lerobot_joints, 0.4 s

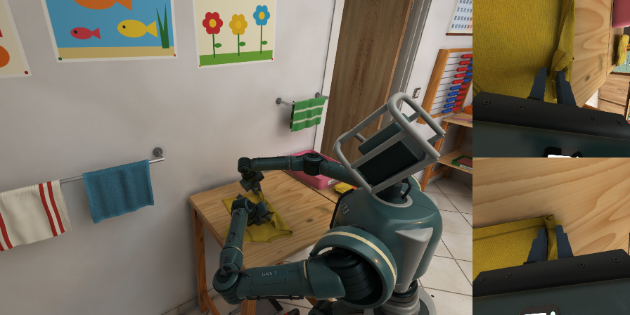R joints 87 13 -95 46 69 -102 53, 606 -233 31, -5 -49 -87, -35 -81 48, 17. L joints 61 24 -68 93 91 -62 19, 451 -66 32, -7 -73 -68, -58 -53 62, 18. Torso joints 342. Base. Camera -16 735 762, 56 -71 -43, -78 -62 1
{"right_j1.pos": 86.5, "right_j2.pos": 12.7, "right_j3.pos": -95.4, "right_j4.pos": 45.8, "right_j5.pos": 68.8, "right_j6.pos": -101.8, "right_j7.pos": 53.2, "right_grip.pos": 16, "left_j1.pos": 60.9, "left_j2.pos": 23.7, "left_j3.pos": -67.7, "left_j4.pos": 92.7, "left_j5.pos": 91.3, "left_j6.pos": -61.5, "left_j7.pos": 19.0, "left_grip.pos": 16, "t1.pos": 342.0, "forward.pos": 0.0, "left.pos": 0.0, "turn_left.pos": 0.0}

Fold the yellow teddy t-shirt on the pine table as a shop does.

{"right_j1.pos": 86.0, "right_j2.pos": 18.8, "right_j3.pos": -90.7, "right_j4.pos": 54.1, "right_j5.pos": 70.5, "right_j6.pos": -96.7, "right_j7.pos": 57.1, "right_grip.pos": 18, "left_j1.pos": 66.3, "left_j2.pos": 23.3, "left_j3.pos": -71.6, "left_j4.pos": 94.4, "left_j5.pos": 85.0, "left_j6.pos": -65.3, "left_j7.pos": 24.0, "left_grip.pos": 20, "t1.pos": 342.5, "forward.pos": 0.0, "left.pos": 0.2, "turn_left.pos": 0.0}
